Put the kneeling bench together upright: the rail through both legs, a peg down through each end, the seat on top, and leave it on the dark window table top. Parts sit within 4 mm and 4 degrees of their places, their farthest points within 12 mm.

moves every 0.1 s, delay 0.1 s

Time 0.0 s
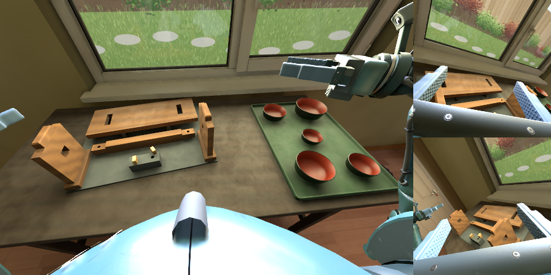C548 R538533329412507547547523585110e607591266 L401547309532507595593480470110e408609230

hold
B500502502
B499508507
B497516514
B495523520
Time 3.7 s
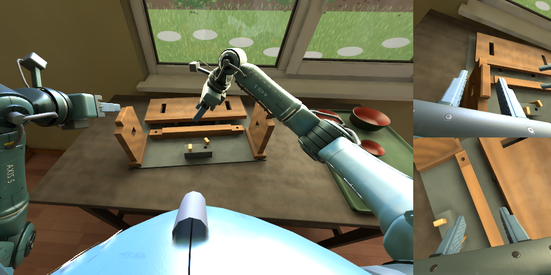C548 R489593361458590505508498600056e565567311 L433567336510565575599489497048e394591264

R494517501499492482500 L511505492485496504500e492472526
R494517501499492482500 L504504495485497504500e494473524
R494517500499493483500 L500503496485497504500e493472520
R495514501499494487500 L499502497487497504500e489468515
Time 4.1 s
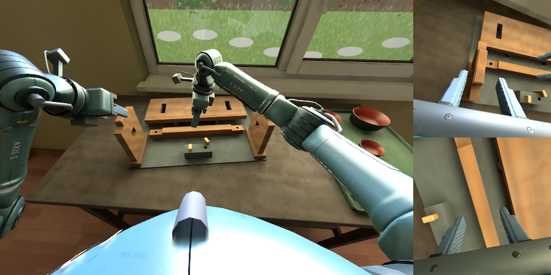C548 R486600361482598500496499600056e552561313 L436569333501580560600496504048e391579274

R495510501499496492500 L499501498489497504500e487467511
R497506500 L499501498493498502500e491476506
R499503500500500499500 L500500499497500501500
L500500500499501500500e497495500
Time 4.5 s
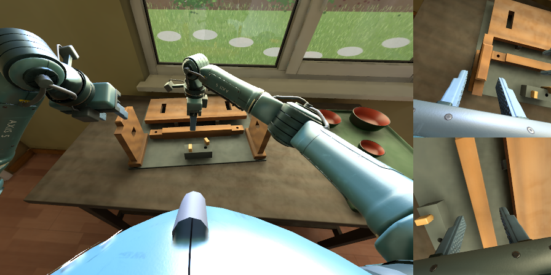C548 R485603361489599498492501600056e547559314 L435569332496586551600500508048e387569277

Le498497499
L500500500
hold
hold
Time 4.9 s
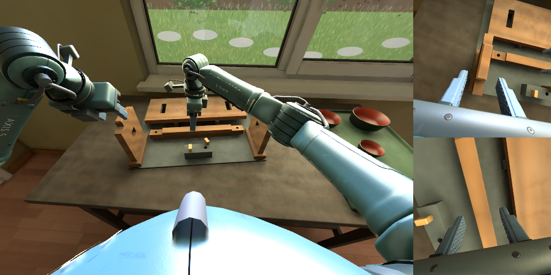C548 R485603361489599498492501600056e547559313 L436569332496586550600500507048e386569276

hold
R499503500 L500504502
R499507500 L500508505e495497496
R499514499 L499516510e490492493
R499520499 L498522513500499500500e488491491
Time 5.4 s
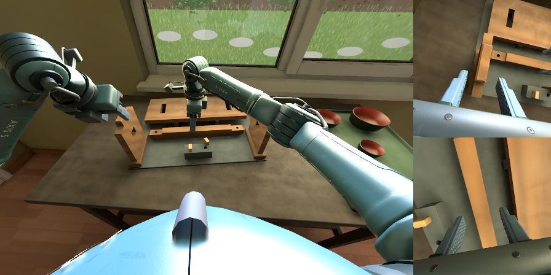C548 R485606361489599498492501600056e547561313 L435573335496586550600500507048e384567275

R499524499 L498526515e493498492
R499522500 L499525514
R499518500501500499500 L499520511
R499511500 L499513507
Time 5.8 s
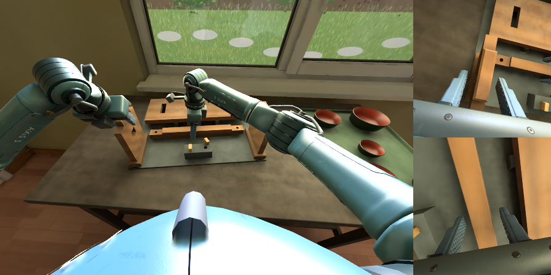C548 R484615361490599499492501600056e546565312 L435583340496587550600500508048e383568272

R499505500500500500500 L499506503
R500502500 L500502501
hold
R500500500500500500460 L500500500500500500460
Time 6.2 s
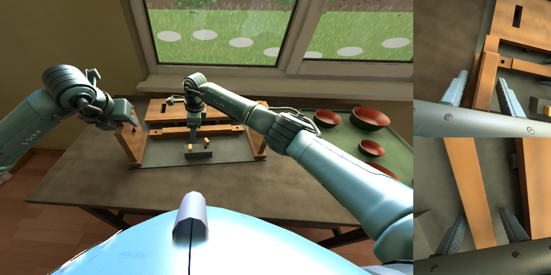C548 R484617361490599499492501600056e545565312 L435584341496586550600500508048e383569272

R500500500500500500460 L500500500500500500460
R500500500500500500460 L500500500500500500460
R500500500500500500460 L500500500500500500464
R500500500500500500462
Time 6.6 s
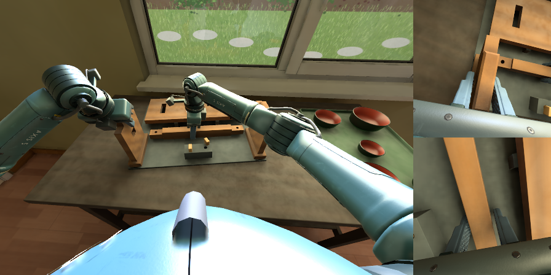C548 R484617361490599499492501600030e545565312 L435585341496586550600500508020e383569272

hold
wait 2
R500493500 L501497500
R500485499 L501495502
R500472498 L502495506
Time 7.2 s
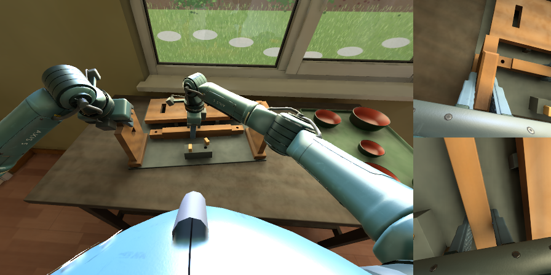C548 R484615361490599499492501600030e546564312 L435584341496587550600500508020e383569273

R501463495 L504496509
R502462487 L505498511
R502467479e511498502 L505497511
R502476479 L504497510
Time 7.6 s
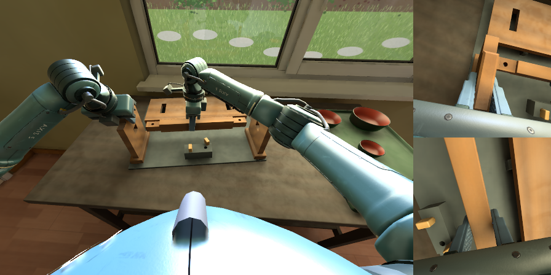C548 R484601357490599499492500600030e550561313 L436584345496587550600500508020e386569276

R501484484 L503498508
R501492491 L501499504
hold
hold
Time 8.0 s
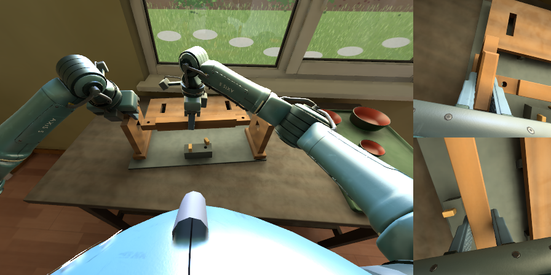C548 R485595351490599499492500600030e552561313 L437583348496587550600500508020e387568278

R500499500
hold
L503499500
L507499500500501500500
L512499501500501499500
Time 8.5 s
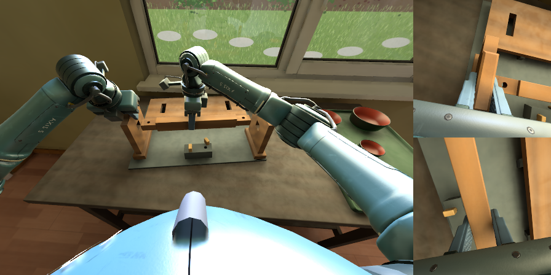C548 R485596351490599499492501600030e552561313 L438583348496587550600500508020e388569279

R499499499 L515499501500501497500
R497499499 L519499501500501497500
R495499499 L522499501501502496500
R493498499 L525498501
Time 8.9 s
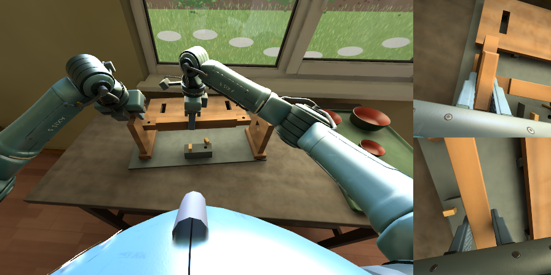C548 R485596351490600499492501600030e551561313 L444583349498587549600499507020e392569282

R492498498 L525498501501502496500
R492499498 L525498501
R492499498 L523498501500502496500
R492499499 L518498500
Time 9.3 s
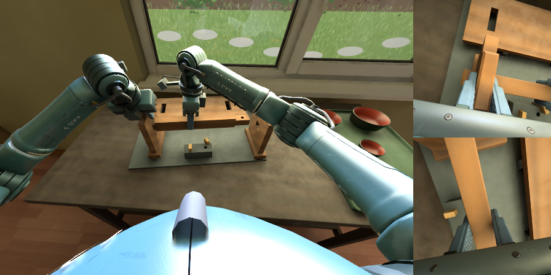C548 R484596351491600499493501600030e550560314 L451583349499587550600498506020e397570286

L515497499
R493499497 L512498498501502495500
R496498497 L508498498501502495500
R498498498 L505498498501501496500
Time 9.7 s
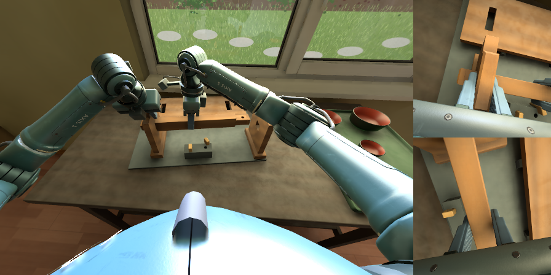C548 R485596352491600499493501600030e551560314 L453583350497587550600499507020e397570286

R500498499 L501498499e494496497
R500499499 Le494495497
hold
hold
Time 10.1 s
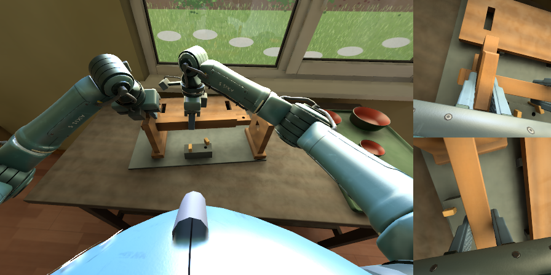C548 R485596351491600499493500600030e552560314 L453583349500587550600496507020e396569286

hold
R499499499500500501518
hold
hold
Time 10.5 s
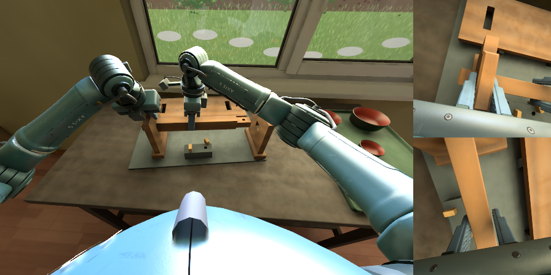C548 R485596351490599499493500600043e552561313 L453584349499587550600497506020e396569286

R501501500
hold
hold
R501496500
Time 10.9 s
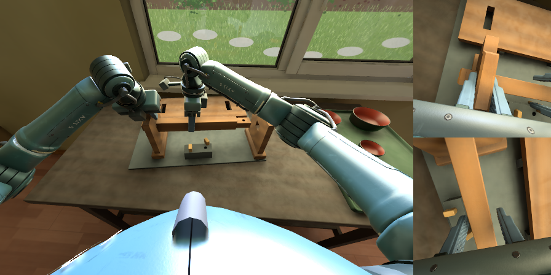C548 R485596351490599499493500600048e552561313 L453584349500587550600497506020e396569286

R501490500
R502480500e504482505
R504470499e508472507
R508466499501504501500e514471506
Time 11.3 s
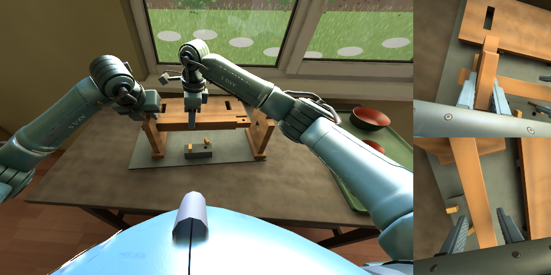C548 R486588351490599499493500600048e554554315 L453584349500587550600497507020e396569286

R512473498502509502500e521478503
R517480497502514503500e526485501
R521485496503517504500e530496498
R523487496503518504500
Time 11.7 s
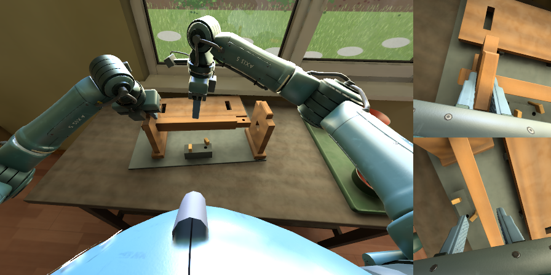C548 R493578350486599505511497599048e564548316 L453584349500587550600497507020e396569286

R525488496504519504500
R525489496504519504500
R525490495503519504500
R525491495503519504500
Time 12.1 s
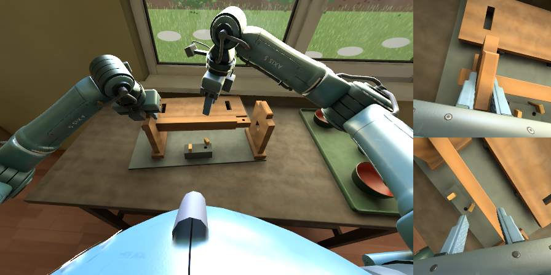C548 R503574349483597515539493592048e576549313 L453584349500587550600497507020e396569286

R526492496504519504500
R527492496504519504500
R527493495503519504500
R527495495503519504500
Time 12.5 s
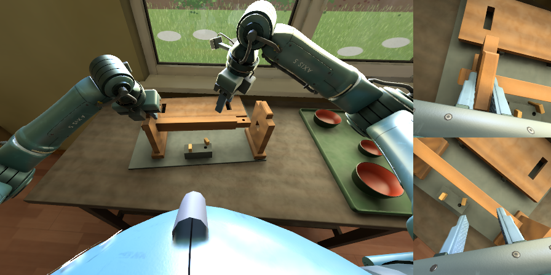C548 R513571347482595524560491579048e585549310 L453584349500587550600497507020e396569286

R528496495504519504500
R528496495504518504500
R528497495503519504500
R528499495503519504500
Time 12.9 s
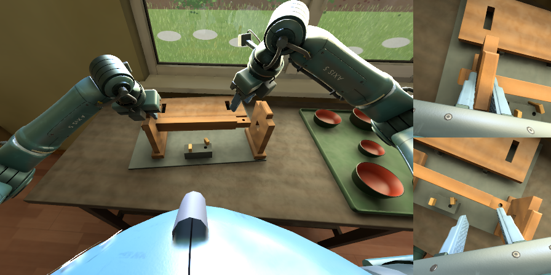C548 R526569345485592535583492556048e598550303 L453584349500587550600497507020e396569286

R528500495504519504500
R528501495504519504500
R528502495504519504500
R527503495503518504500
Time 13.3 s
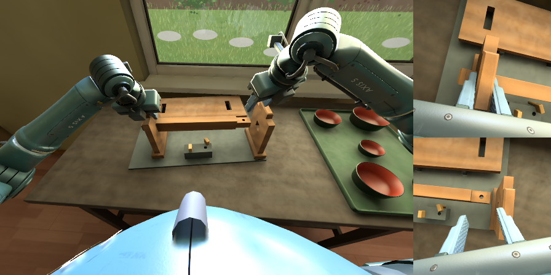C548 R536569343490590543594495534048e605551297 L453584349500587550600497507020e396569286

R525503496503518504500
R519503497503515504500
R512502498502510502500
R506501498501506501500
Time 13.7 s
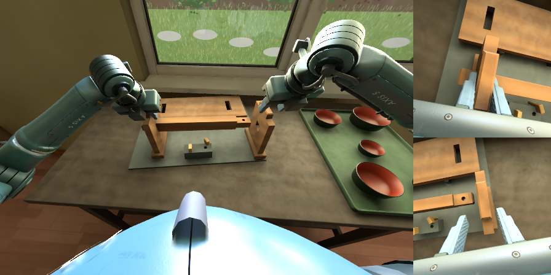C548 R546570342496587549600499509048e613552290 L453584349500587550600497507020e396569286

R502500499
hold
hold
R500503502 L500497499
R500508505 L500497499501499498500
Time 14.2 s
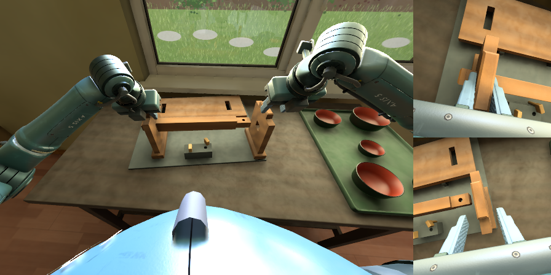C548 R547571341497587549600500507048e613552289 L453584349500587550600497507020e396569286

R499516509
R498522512 L500498499
R498525514 L499498499501500497500
R499524514500499500500
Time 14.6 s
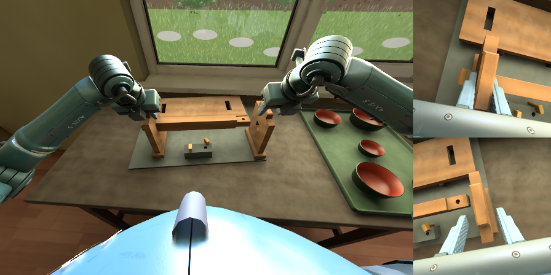C548 R546577345497587549600500507048e612555289 L453583349499586550600496507020e396569286

R499517510 L499498499
R499511506
hold
L501497499
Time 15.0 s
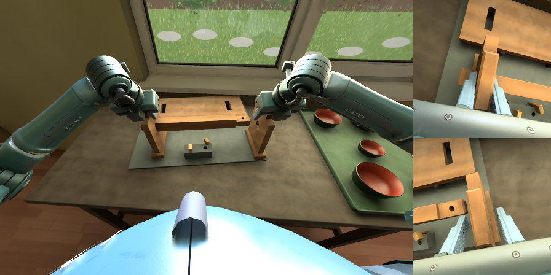C548 R546585350496587549600500508048e611558289 L452583349500586551600495508020e395569285

hold
R501500500500500500460
R501500500500500500460
R500500499500500500460
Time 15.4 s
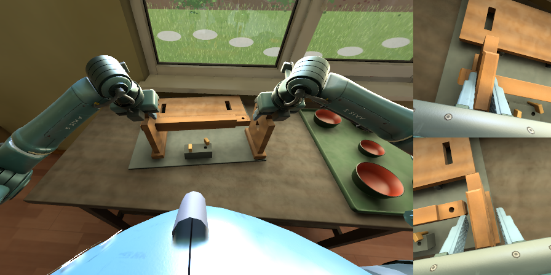C548 R546585350496587549600500508038e612558289 L452583349500586551600495508020e395569285

R500499499500500500466
hold
hold
L500498499
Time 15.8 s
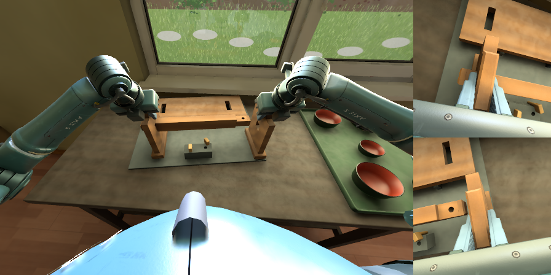C548 R546585350496587549600500508020e612558289 L452583349500586551600495508020e395569285

hold
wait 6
R499497501
R498495503
R494495510
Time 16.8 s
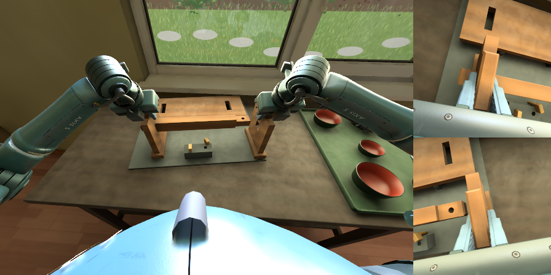C548 R546584350496587549600500508020e611558290 L452583349500586551600495508020e395569285

R491497515501500501500
R491498513
R495498508
R498498504
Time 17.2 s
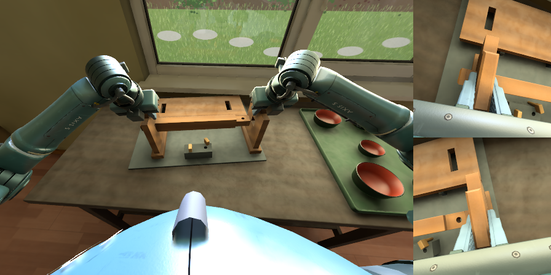C548 R543584356496587549600500508020e607559293 L452583349500586551600495508020e395569285

hold
hold
hold
R497499499
R494500498
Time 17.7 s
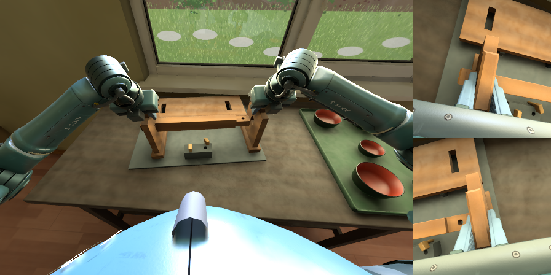C548 R542584356496587549600500508020e607559294 L452583349500586551600495508020e395569285

R489500498500500501500
R484499498500499502500 L502498500
R481498498500499503500 L504498500
R478498497500498504500 L506498500
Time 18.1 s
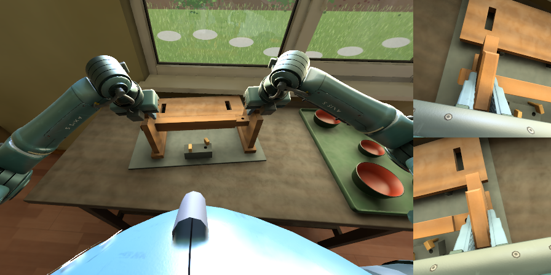C548 R538585356495587549600501508020e604560296 L452583349500586551600496508020e395569285

R475497497500498505500 L510498499501502497500
R475497497 L511498500
R475497497500498504500 L511498500500502497500
R476498497500498504500 L511498500500502497500
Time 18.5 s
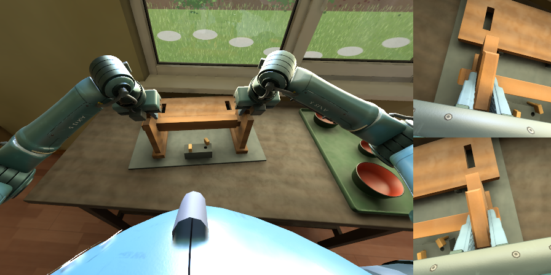C548 R529585355493587548600503509020e598561300 L454583349500586550600496507020e396569286

R480498497 L510499499
R482497496 L511499499501503496500
R487498497500497505500 L510499499501503495500
R492498497501498503500 L508500498501502497500
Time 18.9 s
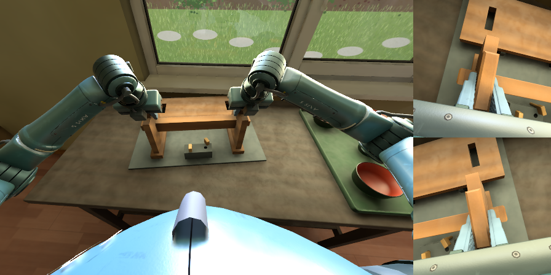C548 R527585355496587548600501507020e595561302 L453584349497587550600499508020e397569287

R495499497501498501500 L505501498501501499500
R498500498501499499500 L502502498500500500500e496497499
R499500498 L501501499500500500500e496495500
R499500499
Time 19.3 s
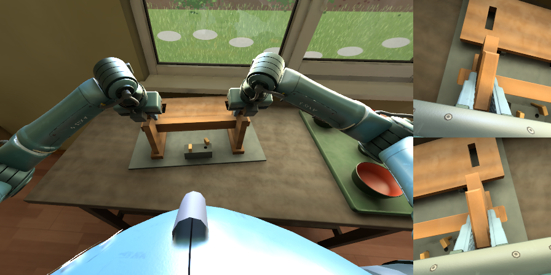C548 R527585355497587549600499507020e595561302 L453584349497586550600500507020e396568286

L501500499
hold
R499501499500499500520 L501501499500500500520
hold
R500501499500500500500
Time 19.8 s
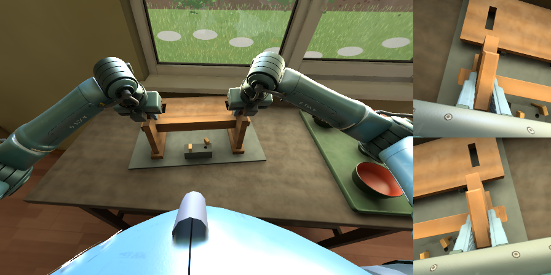C548 R527585355496587549600500508029e595561302 L453584349496586550600500507020e396567287

hold
hold
hold
hold
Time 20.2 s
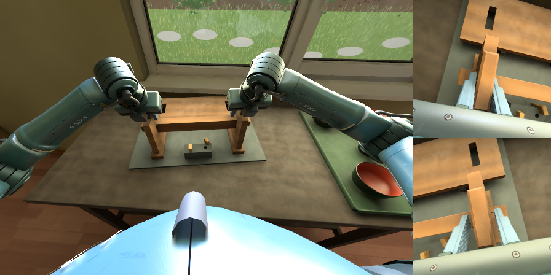C548 R527585355496587549600500508040e595561302 L453584349497586550600500507029e396567287

hold
R500499500 L499500500
R500494498 L500494498
R500486496 L500486496e497488503
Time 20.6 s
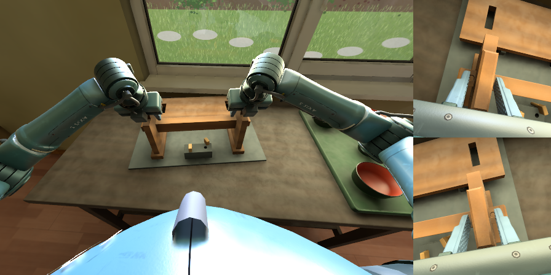C548 R527585355497587549600500508040e595560302 L453584349496586550600500507040e396567287

R501474492 L502474492e494475506
R501465488 L504465489e494464509
R501466489e501478505 L514468488e501464513
R500475492e503476504 L525478490e508467515
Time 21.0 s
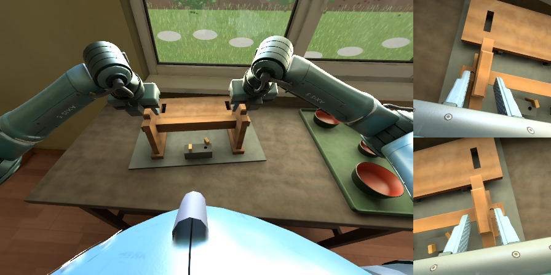C548 R527573351496587549600500508040e595554304 L454573345496586551600500508040e394555290

R501486496e504481502 L538493492e518470518
Re503489500 L545506493499500500494e527479521
R500499500 L542520490498500500500e527498517
L536531485498500500500e524513512
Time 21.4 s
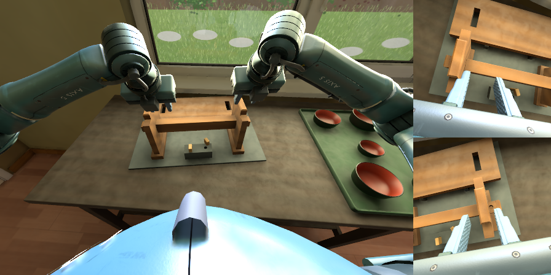C548 R527568349496587549600500508040e596549305 L470572342496587550600500508034e404547298

L528540481498501500500e520520507
L523544479498501500500
L518541480
L514533484499500499500
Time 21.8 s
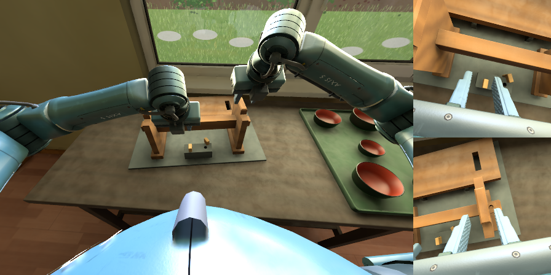C548 R527568349496587549600500508040e596548305 L482588334496588547600501507034e411555300

L510523489
L505512494499500500500
L502504498
L500501500
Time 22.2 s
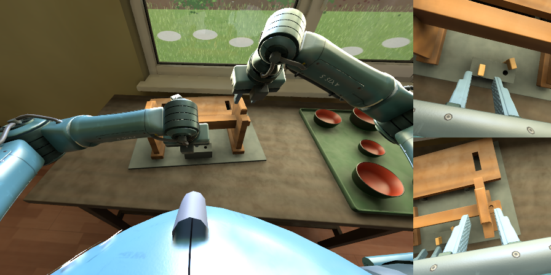C548 R527568349496587549600500508040e596548305 L485597330497588546600500507034e413559300

hold
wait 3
R500501500
hold
hold
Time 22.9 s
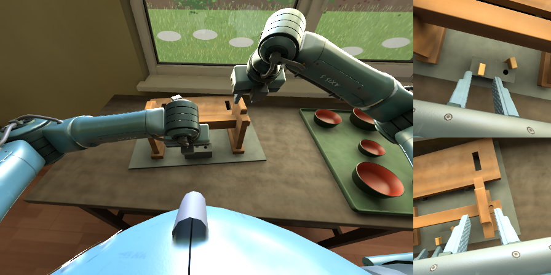C548 R527568349496587549600500508040e596549305 L485597330496589546600500507034e413559300

hold
L500504502
L499509504
L498517508
L498521510
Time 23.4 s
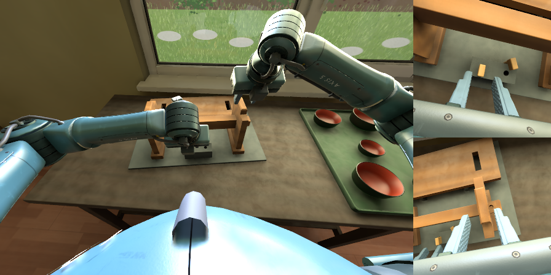C548 R527568349496587549600500508040e596549305 L485599331496589546600500507034e412561299

L498519509
L499512506
L500506503
hold
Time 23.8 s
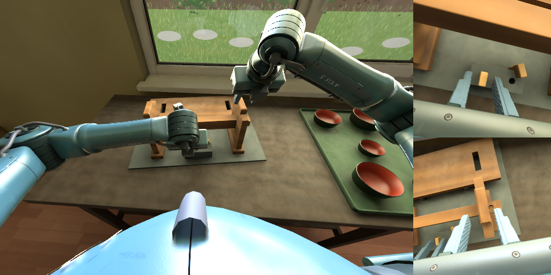C548 R527568349496587549600500508040e596549305 L484606334496589546600500507034e412563298

hold
L500500500500500500466
hold
hold
